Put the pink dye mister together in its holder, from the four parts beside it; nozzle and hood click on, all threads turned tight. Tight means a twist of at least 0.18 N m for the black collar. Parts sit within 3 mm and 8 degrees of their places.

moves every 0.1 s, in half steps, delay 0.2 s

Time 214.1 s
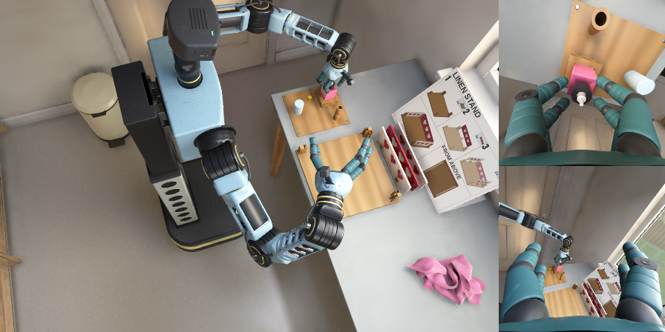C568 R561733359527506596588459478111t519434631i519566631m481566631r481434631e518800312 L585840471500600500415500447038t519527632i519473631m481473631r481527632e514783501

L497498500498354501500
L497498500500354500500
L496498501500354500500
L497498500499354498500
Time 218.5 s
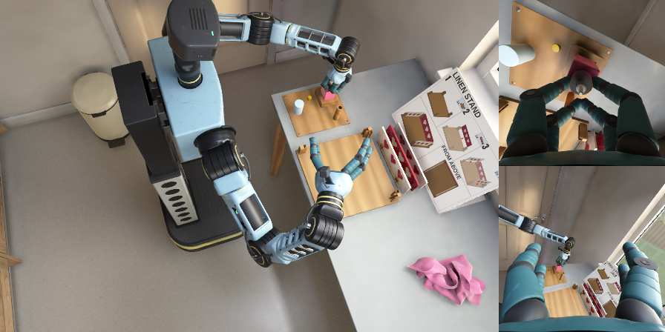C568 R561733359527506596588459478111t519434631i519566631m481566631r481434631e518800312 L588840467500600500582500557022t519518630i519480631m481495630r481504630e515788493

L483498498499594498500
L482498500499594498500
L483500501500586500500e495502512
L484500503500574500500e495504509
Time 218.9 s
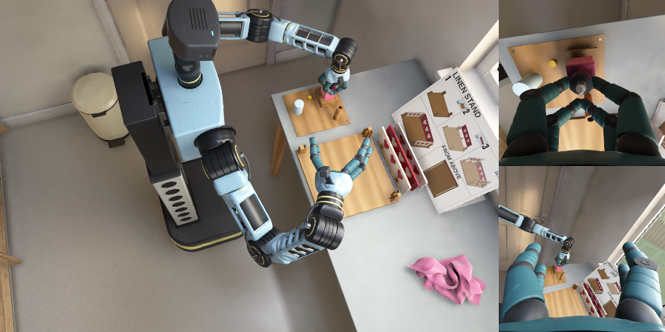C568 R561733359527506596588459478111t519434631i519566631m481566631r481434631e518800312 L586840466500600500600500508022t519518630i519480631m481495630r481504630e515788495

L487500503500562500500
L488500505500554500500
L490500503500550500500
L491498505500550500500
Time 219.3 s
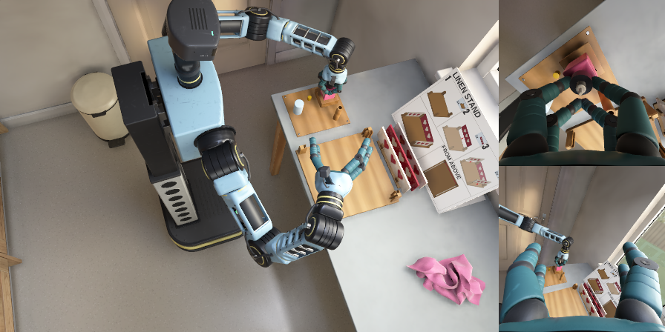C568 R561733359527506596588459478111t519434631i519566631m481566631r481434631e518800312 L584840466500600500594500467022t519518630i519480631m481495630r481504630e514789498

L489498506500550500500
L491500508500550500500
L491500508499550498500
L491500508499550498500
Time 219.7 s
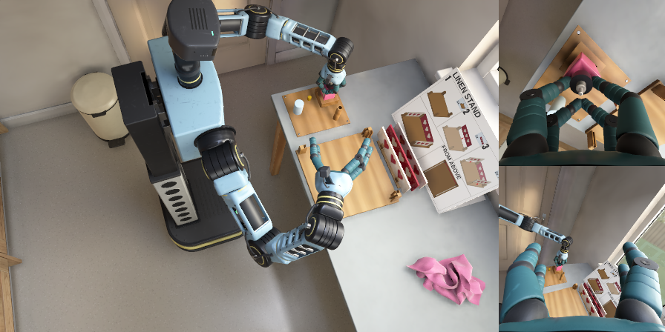C568 R561733359527506596588459478111t519434631i519566631m481566631r481434631e518800312 L582840467500600500582500442022t520518630i519480631m481495630r481504630e513788500

L491500508499550498500
L492498506500550500500
L491498505500552500500
L491498505500552500500
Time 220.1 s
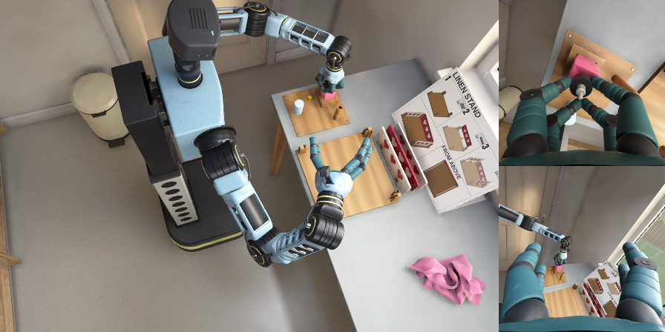C568 R561733359527507596588459478111t519434631i519566631m481566631r481434631e518800312 L582840468500600499563499422021t520518629i519480631m481495630r481504630e512788502

L492498506500546500500t498474487i501543472
L490498503500536500500i501541473
L488498502500526500500
L487498500500520500500
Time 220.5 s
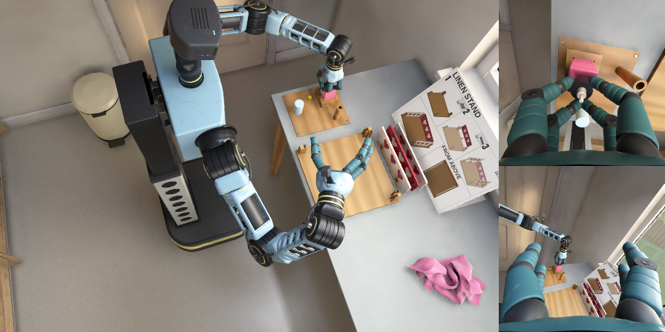C568 R562734359527507596588459478111t519434631i519566631m481566631r481434631e518800312 L582840469500600500540500408018t520517629i519483630m481495630r481504630e512787503

L487498500500518500500
L488498502500518500500
L488498502500524500500i501540473
L490498503500534500500i501540473
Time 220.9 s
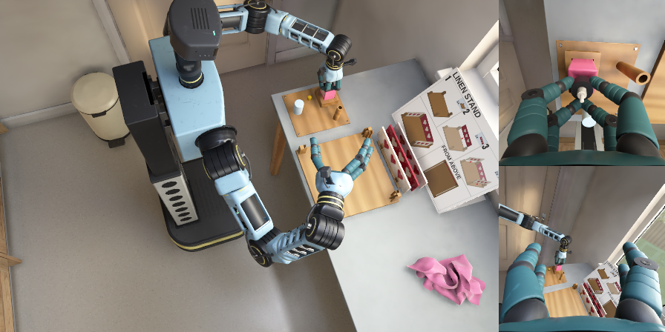C568 R562734359527506596588459478111t519434631i519566631m481566631r481434631e518800312 L582840470501600500529500404019t520517629i519482630m481495630r481504630e512787504

L487498503498534501500i501540473
L486498501
Lt499475487i500537475
hold
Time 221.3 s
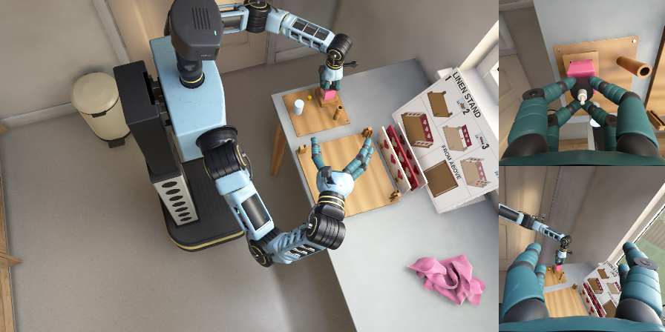C568 R562734359527507596588459478111t519434631i519566631m481566631r481434631e518800312 L582840470501600500513500401015t520516629i519485630m481495630r481504630e512786505

L483498498500502500500
hold
hold
hold
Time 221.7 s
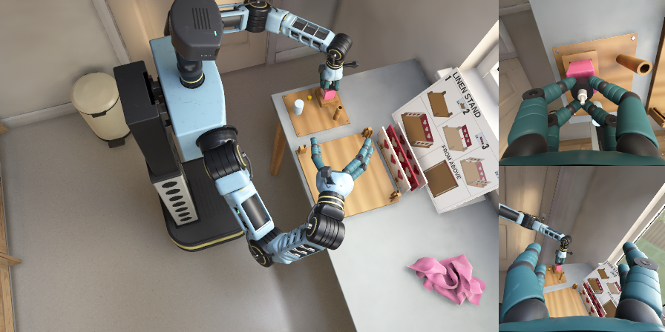C568 R562734359527507596588459478111t519434631i519566631m481566631r481434631e518800312 L582840470501600499510499401015t520515629i519485630m481495630r481504630e512786505

L493496501500500500500
hold
hold
hold
Lt499479490i500532481m500532476r500468475
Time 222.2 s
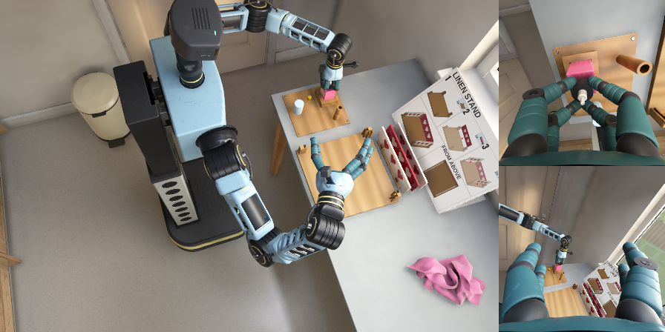C568 R562734359527507596588459478111t519434631i519566631m481566631r481434631e518800312 L582840470501600500510499401014t520515629i519485629m481495630r481504630e512786505

Lt499491497i500514494m500515492r500485492
Lt500501500i500499500m500499500r500501500
Lt500503500i500497500m500496500r500504500
Lt500504500i500496500m500494500r500506500
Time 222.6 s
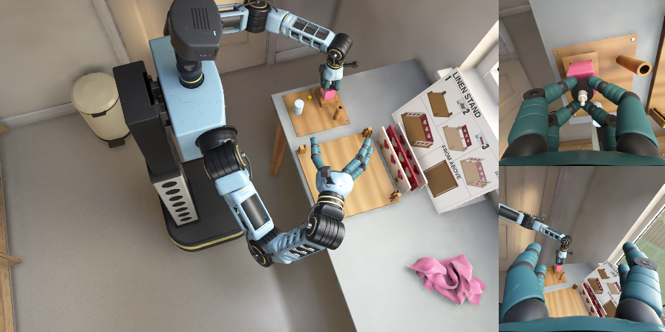C568 R562734359527507596588459478111t519434631i519566631m481566631r481434631e518800312 L583840471501600500510499401013t520515629i519485630m481495630r481504630e512786504

Lt499513500i500488500m500480500r500521500
Lt499515501i500487500
Lt499512501r500516500
Lt499501501i500498501m500493500
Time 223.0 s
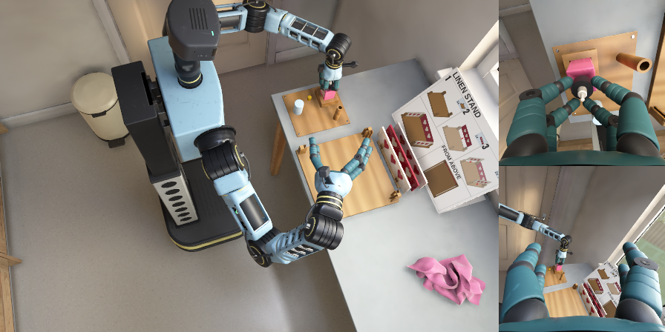C568 R561733359527506596588459478111t519434631i519566631m481566631r481434631e518800312 L581840470501600500510499400027t520522630i519479630m481487631r481512631e512786505

Lt499495500r500503500
Lt500495500
Li500502500
hold
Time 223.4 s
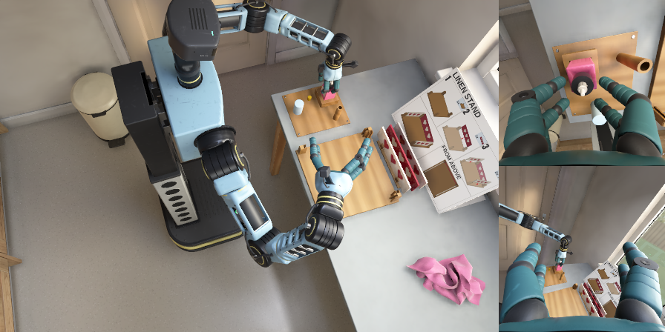C568 R561733359527507596588459478111t519434631i519566631m481566631r481434631e518800312 L581840470501600500510499401045t519531631i519470631m481473631r481527631e512786504

hold
L490500500
L483500498
L483500498
hold
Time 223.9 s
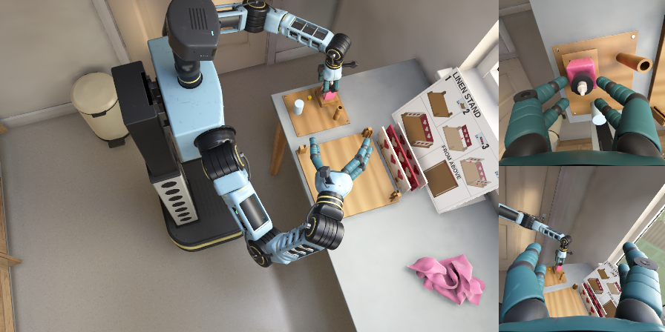C568 R561733359527506596588459478111t519434631i519566631m481566631r481434631e518800312 L581840470501600500510499401039t519528631i519472631m481472631r481528631e512786505

hold
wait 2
L497498503t500496500i500505500m500504500r500495500
hold
Lt500496500i500505500m500504500
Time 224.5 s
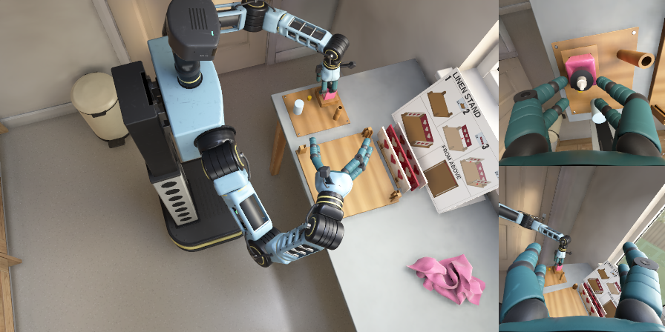C568 R561733359527506596588459478111t519434631i519566631m481566631r481434631e518800312 L580840470501600500510500401039t519528631i519472631m481472631r481528631e511787506

Lt500496500i500505500m500504500r500496500
Lt500496500i500505500m500504500r500496500
Lt500496500i500505500m500504500r500496500
Lt500501500i500499500m500504500r500496500
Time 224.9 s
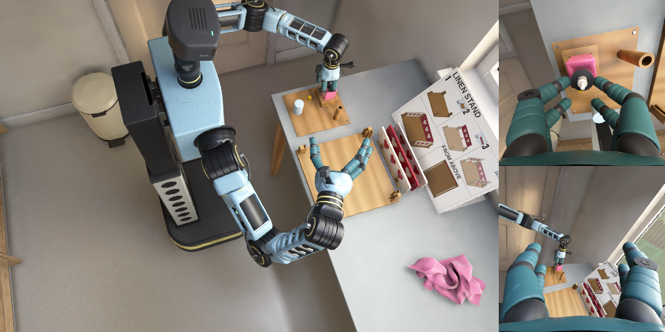C568 R561733359527506596588459478111t519434631i519566631m481566631r481434631e518800312 L579840470501600500510499401029t519523631i519478631m481477631r481523631e511787506

Lm500504500r500496500
Lm500504500r500496500
Lm500504500r500496500
Li500501500m500504500r500496500
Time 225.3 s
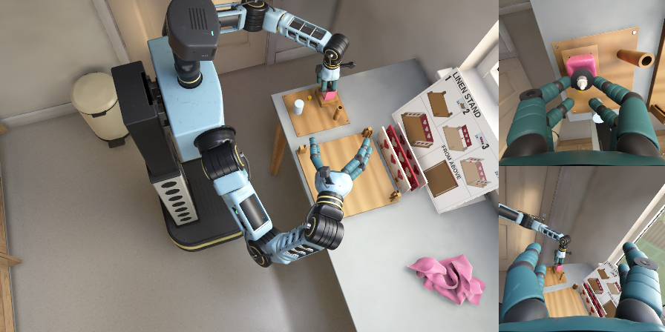C568 R561733359527506596588459478111t519434631i519566631m481566631r481434631e518800312 L579840470501600500510499401028t519522631i519478631m481481631r481518631e511787506

Lm500504500r500496500
Lt500501500m500504500r500496500
Lm500504500r500496500
Lm500504500r500496500
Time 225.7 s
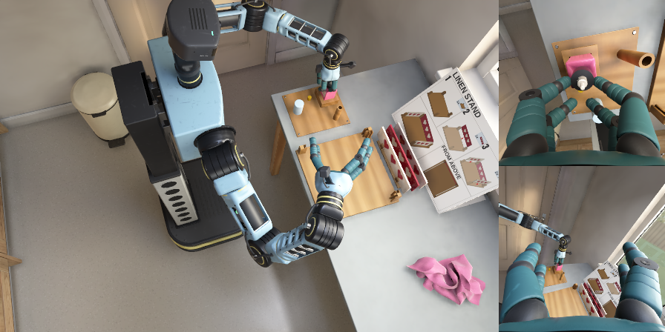C568 R561733359527506596588459478111t519434631i519566631m481566631r481434631e518800312 L580840470501600500510499401028t519523631i519478631m481485631r481514631e511787506

Lm500498500r500498500
Lt500489497i500517494m500514493r500486493
Lt500496500i500505500m500504500r500496500
Lt500502500i500499500m500502501
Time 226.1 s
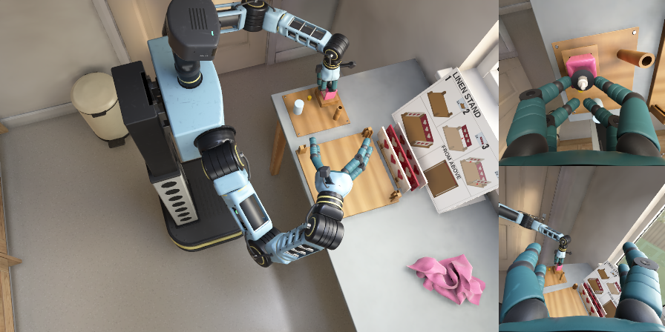C568 R561733359527506596588459478111t519434631i519566631m481566631r481434631e518800312 L579840470501600500510499401029t519524631i519479631m481489631r481509631e511787506

Lt500502501m500500502
Lm500503501r500498501
Lt500498500i500504499m500503499r500497499
Lt500485495i500522492m500520489r500480489
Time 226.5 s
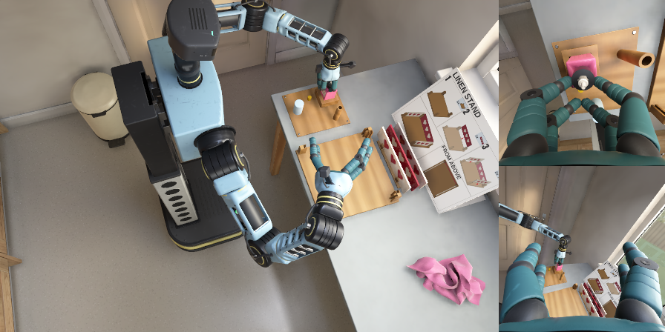C568 R561733359527506596588459478111t519434631i519566631m481566631r481434631e518800312 L579840470501600500510499401028t519524631i519479631m481492631r481506631e511786506

Lt500475489i500537480m500533476r500466475
Lt500475489i500537479m500534475r500466474
L498500501500500500500t500478489i500534478m500535473r500465472
L501498502500502500500t500476488i500536475m500537469r500463468
L508498504500506500500
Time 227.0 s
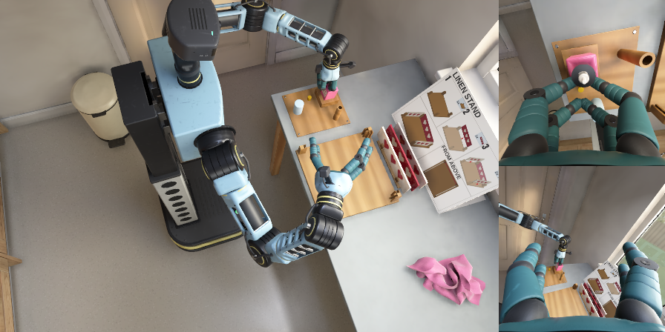C568 R561733359527506596588459478111t519434631i519566631m481566631r481434631e518800312 L579840470501600500510500401016t519518629i519486630m481494630r481504630e511787506

L509496505500510500500t500476488i500536475m500538469r500462468
L509496505500512500500
L509498505500514500500
L508498504499514498500
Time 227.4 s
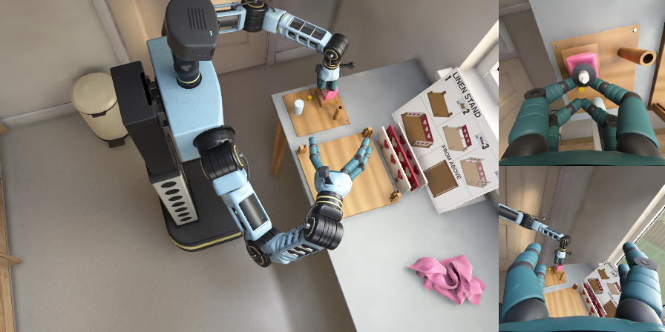C568 R561733359527506596588459478111t519434631i519566631m481566631r481434631e518800312 L579840470500600500508500400014t519517629i519487629m481495630r481504630e511786505

L508498504499516498500
L508498504499516498500
L511498504500514497500
L513498503500514497500
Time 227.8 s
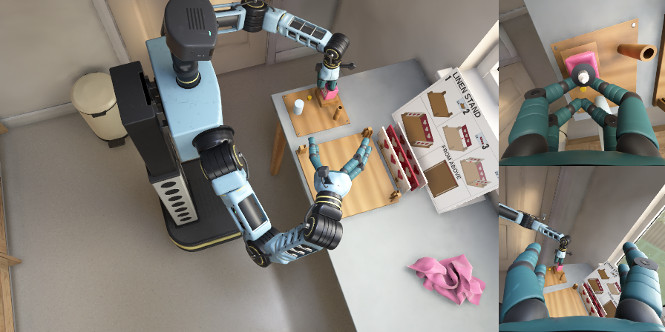C568 R561733359527506596588458478111t519434631i519566631m481566631r481434631e518800312 L579840471499600500500500400011t518515628i519488629m481495630r481504630e511786505

L511498501500514497500
L511498501499514498500
L511498501499514498500
L513498500499514498500
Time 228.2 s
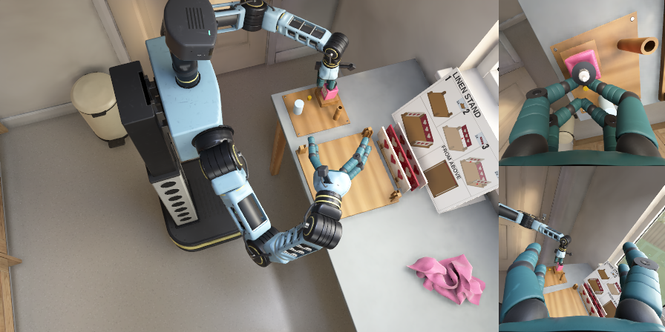C568 R560733359527506596588458478111t519434631i519566631m481566631r481434631e518800312 L579840472500600500492500400008t518513628i519490629m481495630r481504630e511786506

L513498500499512498500
hold
hold
L513496497500502497500
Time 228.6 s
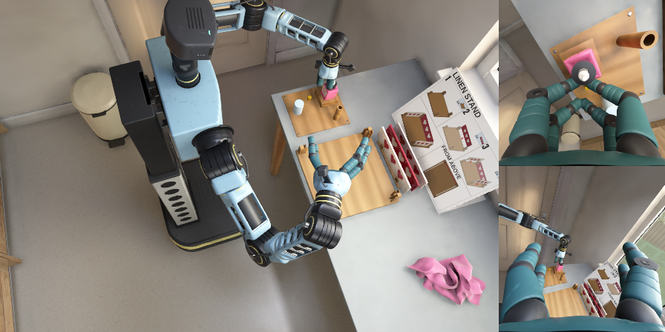C568 R560733359527507596588458478111t519434631i519566631m481566631r481434631e518800312 L579840472499600500484499401006t518513627i519490629m481495630r481504630e511786506

hold
hold
L503502500500500500500
hold
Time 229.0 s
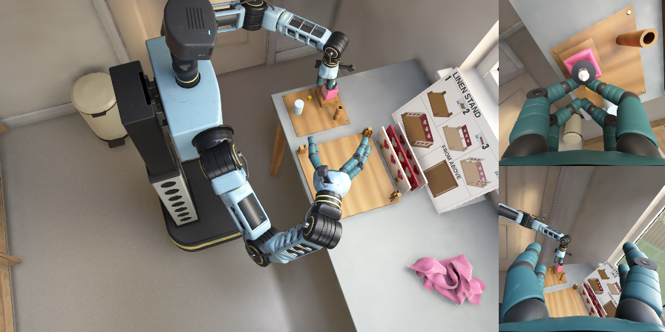C568 R560733359527507596588458478111t519434631i519566631m481566631r481434631e518800312 L579840472500600500483500402006t518513627i519490629m481495630r481504630e511785506

hold
Lt501486493i500524482m500540467
L509498495i500521485m500540468
hold
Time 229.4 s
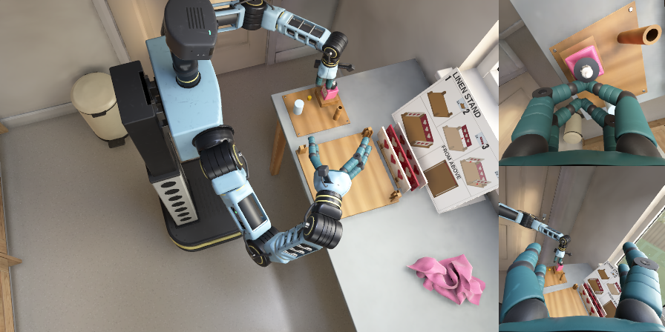C568 R560733359527507596588458478111t519434631i519566631m481566631r481434631e518800312 L578841473499600500483500402000t518507625i519502623m481495630r481504630e511786507

Li500520485m500538468r500463468
Lt500494496i500509493m500526480r500474480
Lt500510503i500487504m500499496r500502496
Lt500522505i500471507m500478500r500523500
Lt501525506i500467507m500475501r500525501
Lt501520503i500467506m500479502
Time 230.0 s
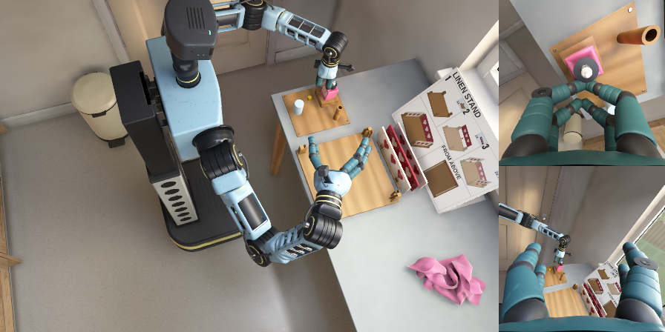C568 R560733359527507596588458478111t519434631i519566631m481566631r481434631e518800312 L578840472499600500483500402000t518509626i519498624m481493629r481506629e511786507

Lt500506501i500482502m500490501r500510501
Lt500499500i500497501
Li500504500
Lt500497500m500501500r500499500
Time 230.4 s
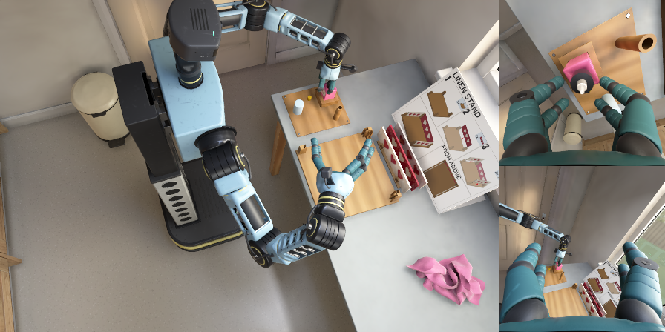C568 R562734358527507596588459478111t519434631i519566631m481566631r481434631e518800312 L580841472499600500483500402049t519532631i519466631m481472631r481528631e511785506

Li500504500m500501500r500499500
hold
Lt500499500
Lt500499500i500501500m500501500r500499500
